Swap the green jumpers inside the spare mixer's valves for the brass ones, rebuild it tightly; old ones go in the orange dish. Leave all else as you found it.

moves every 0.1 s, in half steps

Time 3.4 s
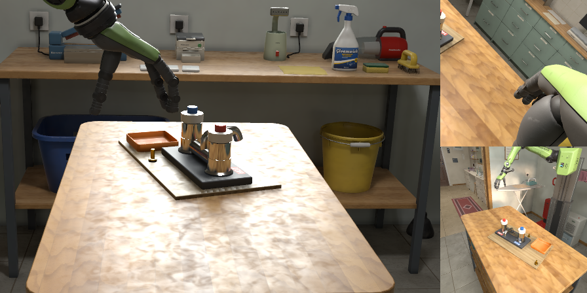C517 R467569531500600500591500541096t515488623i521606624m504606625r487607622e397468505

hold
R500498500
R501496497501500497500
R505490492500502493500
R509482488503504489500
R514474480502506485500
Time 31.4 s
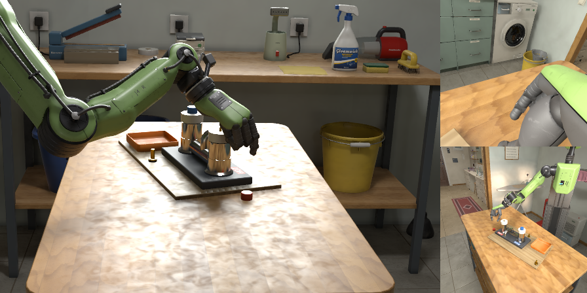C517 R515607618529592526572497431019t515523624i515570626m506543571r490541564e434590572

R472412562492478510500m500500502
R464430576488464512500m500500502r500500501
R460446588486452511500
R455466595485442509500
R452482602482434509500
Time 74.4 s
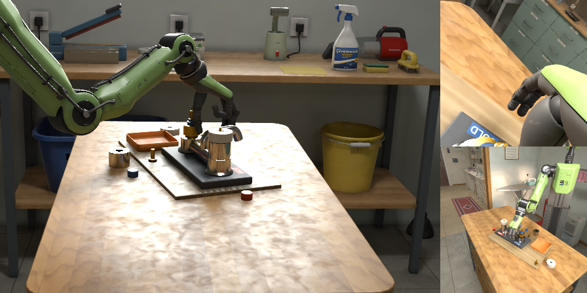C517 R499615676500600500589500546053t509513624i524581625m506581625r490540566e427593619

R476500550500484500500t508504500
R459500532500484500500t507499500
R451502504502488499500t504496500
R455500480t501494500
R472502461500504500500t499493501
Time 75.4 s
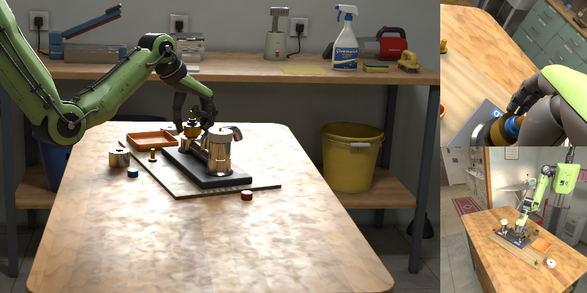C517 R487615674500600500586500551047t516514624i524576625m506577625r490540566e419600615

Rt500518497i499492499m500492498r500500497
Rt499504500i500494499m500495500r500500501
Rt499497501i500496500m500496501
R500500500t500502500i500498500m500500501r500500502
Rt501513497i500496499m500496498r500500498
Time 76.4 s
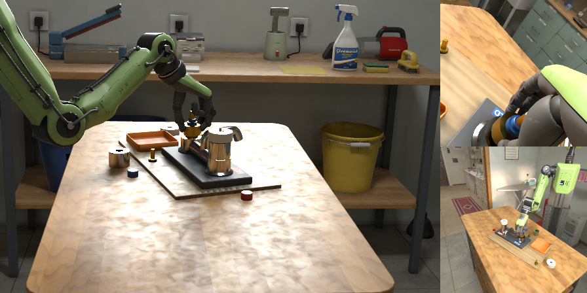C517 R486615674500600500586500551032t516524624i524571625m506571624r490540562e419600615

Rr500500497
hold
Rm500491498r500501497
hold
R500504500
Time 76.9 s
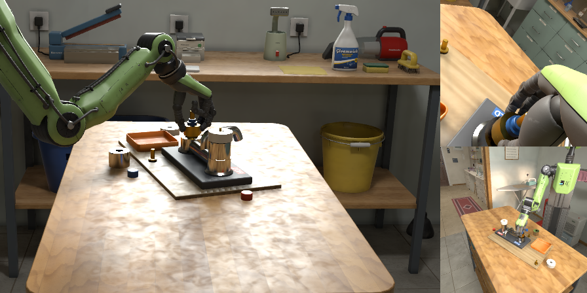C517 R486615674500600500586500551032t516524624i524570625m506571625r490541557e419599615

Rr500501499
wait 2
R500500500
R500496500
R500490500
R500488500
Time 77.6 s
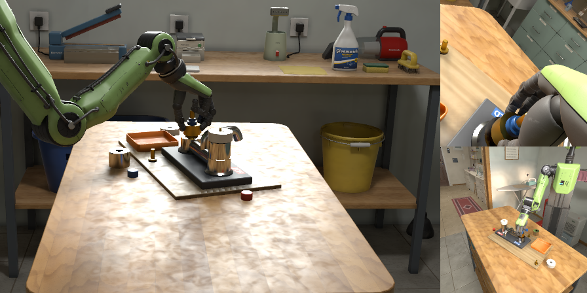C517 R486614674500600500586500551032t516524624i524571625m506571625r490542556e420599615

R500490500
hold
hold
R500496500
hold
R500486500
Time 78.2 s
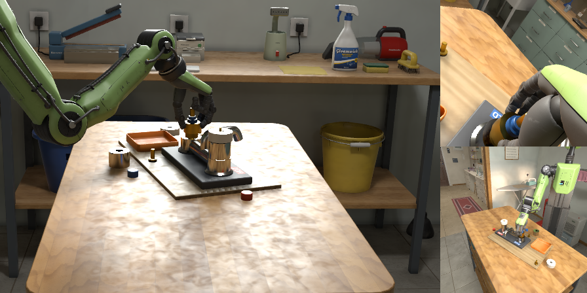C517 R486613674500600500586500551032t516524624i524571625m506571625r490542556e420599615

R500476500
R500464500500502500500
R501462502
R505466516500496500500
R510480536500490500500
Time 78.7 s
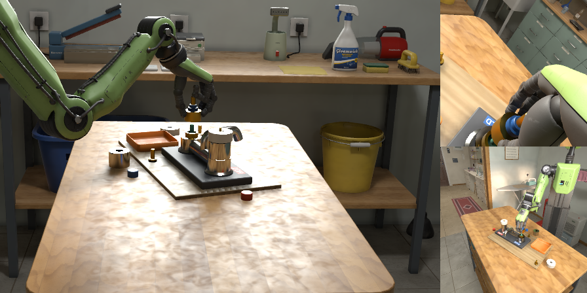C517 R487605675500600500586500551032t516524624i524571625m506571625r490542556e423596618

R517508562498484501500
R526536580498480501500
R528556588499478498500
R527566587499480498500
R524574581500484500500
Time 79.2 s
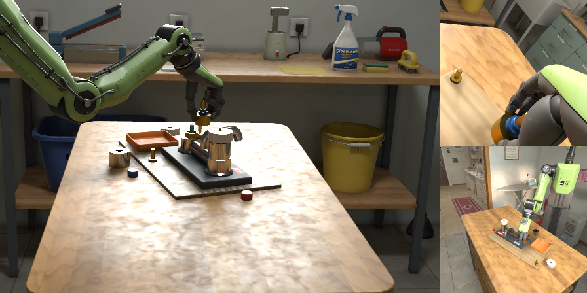C517 R493614694500600498576501564032t516524624i524571625m506571625r490542556e425589631

R522576574502486499500
R512568551501490497500
R508552528t500515496i499492498m501494498r500501500
R504530510t500505499i499497499m500498499r500501500
R499512503t500499500i500501500m500501500r500499500
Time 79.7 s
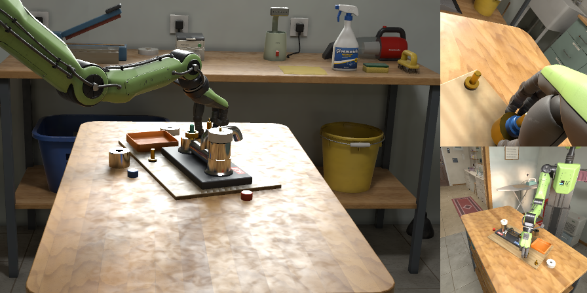C517 R496630706500600498572501570032t516524624i524571625m506571625r490543556e427583637

Rt500498500i500502500m499502500r500499500
Rt500497500i500503500m500503500
R500500500500500500500t500496500i500504500m500504500
Rt500495500i500505500m500505500r500499504
Rr500499505
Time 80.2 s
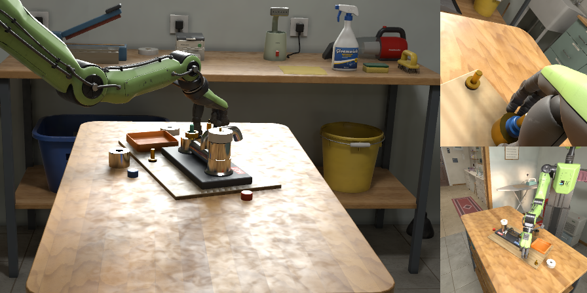C517 R496630706500600499572501570042t516519624i524576625m506576625r490542557e427583637

R500496500m500502500r500500506
R500470500r500499506
R500442500t499505500i500496500m501496500r500499505
R499418498t499512500i500488500m501488500
R498410492i500488500m500488500
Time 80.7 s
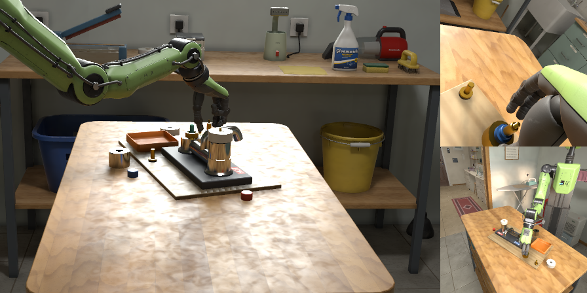C517 R496620706501600499572501570037t515521624i524573625m507573625r490540566e428582638

R493416474500504500500t500502500i500499500m500499500
R484436451500510500500t501509498i499496499m500496498r500500498
R476462426501514502500t500499500i500499500m500499500r500501500
R471480410501518502500t501506499i499494499m500494499r500500499
R469498404501522502500t501511497i499493498m500493498r500500497
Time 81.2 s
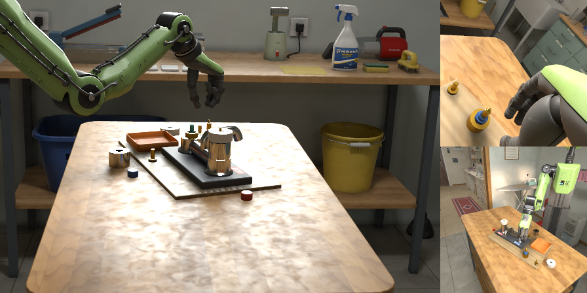C517 R492605691501600500578500563022t515529623i523566625m506566625r490541565e426589630

R470510406501522502500t500500501i500499500m500499500r500500501
R475520421500520500500t500505499i500498500m500498500r500500499
R483522442498514501500t499495501i501503501m500502501r500500502
R490516469498508501500t500495501i501502501m500502501
Rr500500502
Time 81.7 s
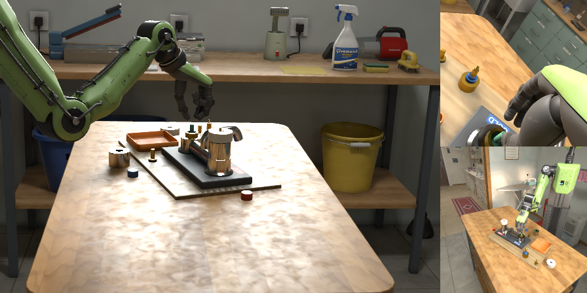C517 R486608674500600500586500551016t515532623i524564625m506563624r490540565e421598616

hold
hold
R500522500
R500540500t500504500i500495500m500496500
R497536499t500505500m500495500
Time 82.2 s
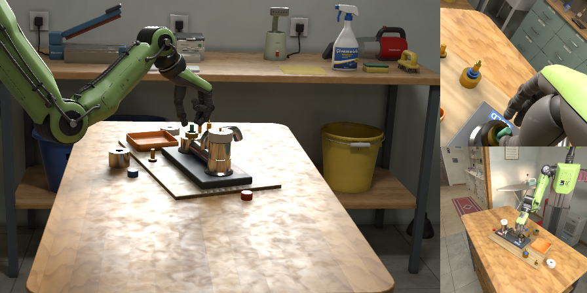C517 R486612674500600500586500550020t515529624i524564626m506564625r490540566e420599615

R498514501500500500500i500494500m500495500
Rt500504500i500494500m500495500
Rt500503500i500494500m500495500
R500500500t500503500i500494500m500495500
Rt500504500i499494500m500495500
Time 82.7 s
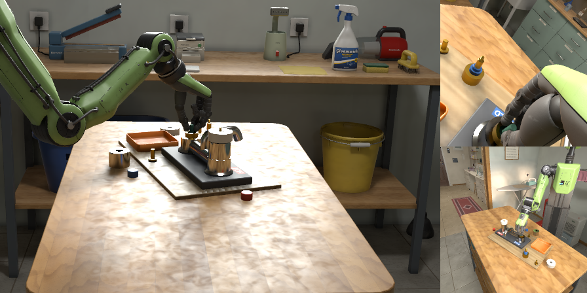C517 R486614674500600500586500551005t516535624i524555626m506556625r490540566e419600615

Rt499500500m500497500
Rt500503499i499498499m500499499r500500499
R500496500t500506498i499498498m500498498r500500497
R500478500t501509498i500498499m500496499
R499456503t500507498i500497499m499496499r500500497
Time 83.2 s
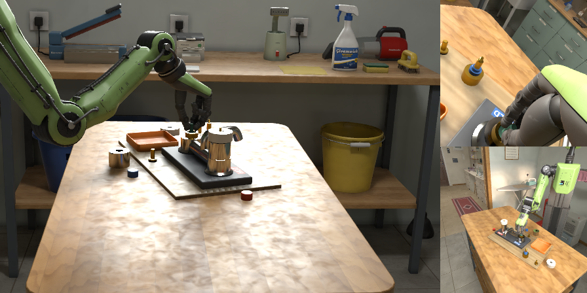C517 R486613674500600500586500551002t515537624i524553626m507555625r490540564e420599615

R485456514500494500500i499496499r500500497
R468472529500484500500m499495498
R448500548500472500500r500500497
R432524565500464500500
R423544570500460500500
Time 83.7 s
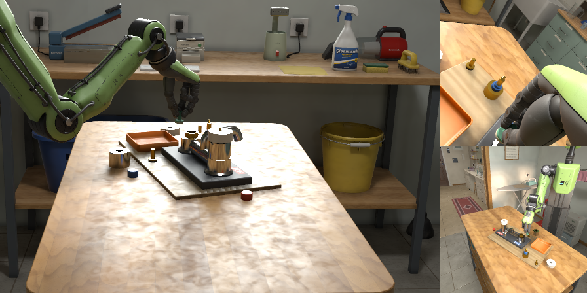C517 R476609683500600500576500565001t515537624i524552626m506554626r490540560e415599623

R425552569500462500500r500501499
R434550561500468500500
R448540548500474500500
R468522529500484500500
R488508512
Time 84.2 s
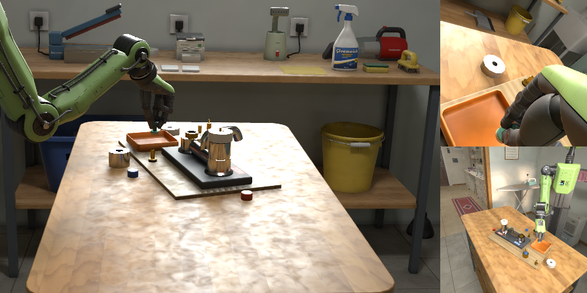C517 R462620696500600500556500583001t515537624i524552626m506554626r490541559e402601629

hold
R500500500
R497502499502500499500
R492516498506498494500
R486530497510498489500
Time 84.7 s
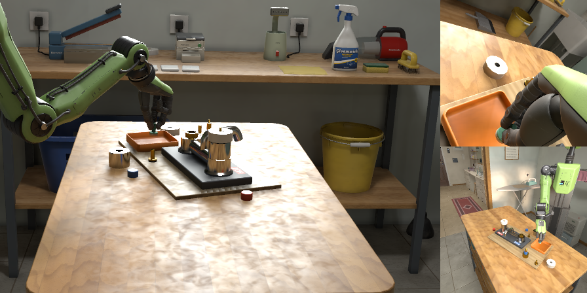C517 R461621697502600501556498583001t515537624i524552626m506554626r490541559e400602629

R489534497508498490500
R495530499504500495500t500505499i500498499m500497498
R498520501t500502500i500499500m500499500
Rt500499500i500501500m500501500
Rt500498500i500502500m500502500
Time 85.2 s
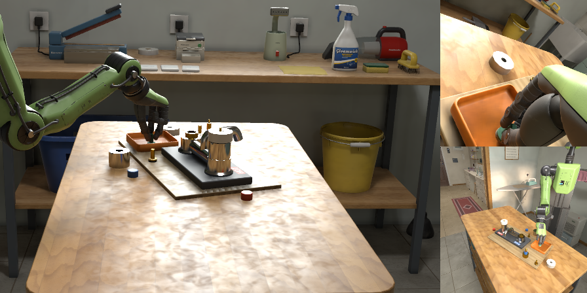C517 R460627696506600505555492583002t515536624i524552626m506554626r490541559e395605625

R500500500t500497500i500504500m500503500
Rt500496500i500505500m500504500
Rt500493500i499513500m500511500r500499503
Rt500495500i500510500m500508500r500499505
R500500500r500499506
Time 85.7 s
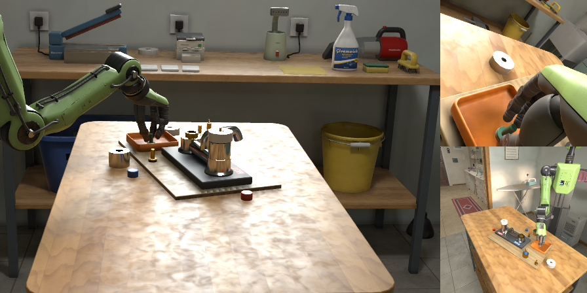C517 R460627696506600505555492583019t515530624i523564626m506564626r490540561e395604625

Ri500501500
Rm500500499
Rr500500501
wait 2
R501474502
R510448508500498500500
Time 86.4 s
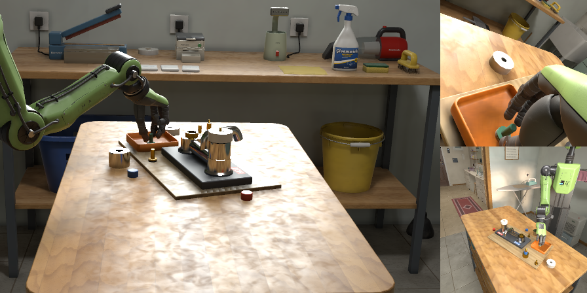C517 R460626696506600505555492583021t515529624i523565626m506565625r490540566e396604626

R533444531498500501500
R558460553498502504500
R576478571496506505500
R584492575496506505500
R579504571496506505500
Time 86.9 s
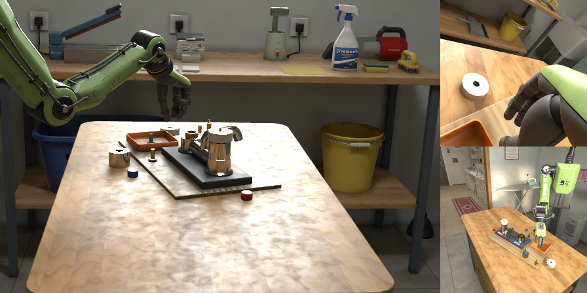C517 R474617710503600502557497582021t515529624i523565626m506565625r490540566e413592638

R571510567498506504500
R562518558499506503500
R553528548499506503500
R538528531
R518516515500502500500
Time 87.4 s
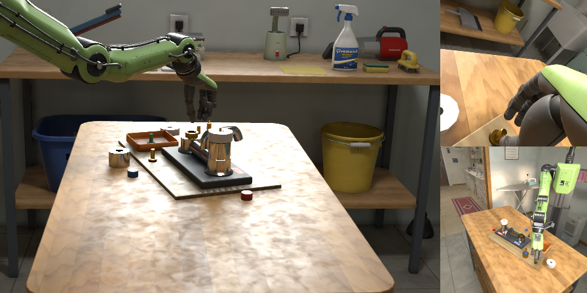C517 R489622724500600499561501579021t515529624i523565626m506565625r490540566e428571649

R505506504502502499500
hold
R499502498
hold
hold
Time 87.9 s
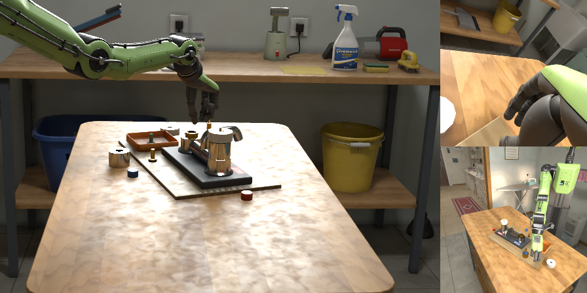C517 R490623724500600500562500578021t515529624i523565626m506565625r490540566e428570649

hold
R492494475
R482488448500504500500
R471488422500506500500
R466488410500508500500
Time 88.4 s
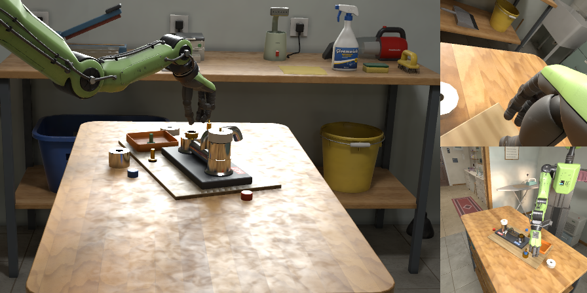C517 R487621715500600501564499577021t515529624i523565626m506565625r490540566e423582642

R470502420498508501500
R478516441498508501500
R487518468
hold
hold
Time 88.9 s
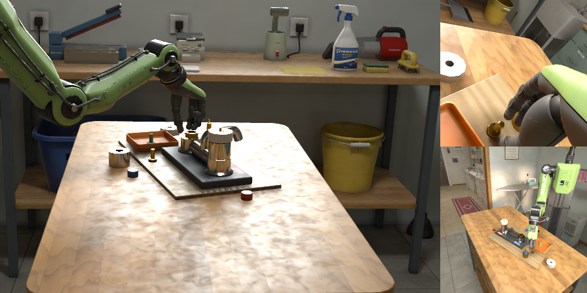C517 R482623702500600500568500574021t515529624i523565626m506565625r490540566e417593633

hold
R497500514488470484500
R494500525480444470500
R495500522484454477500
R496500509494482490500
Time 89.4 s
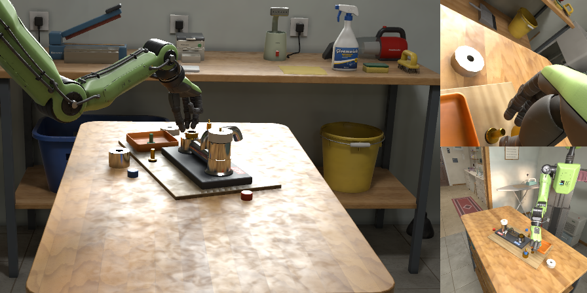C517 R482623705515599492545500589021t515529624i523565626m506565625r490540566e416592636

hold
R499500498
hold
hold
R498520501
